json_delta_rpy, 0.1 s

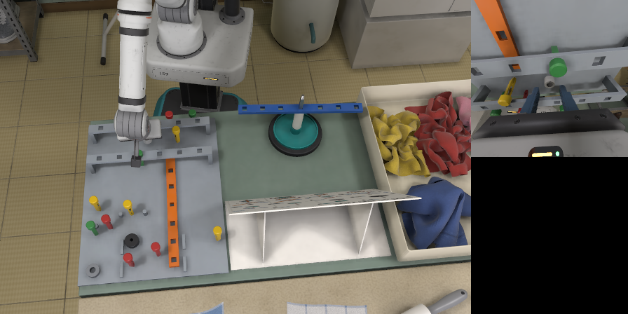R 464 -26 66, -41 -10 -91, 23 -97 0, 41. Camera 1157 313 1208, -50 -6 -87, -13 99 1

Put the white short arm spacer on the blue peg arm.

{"arm": {"position": {"x": -0.1, "y": -0.4, "z": -0.1}}}
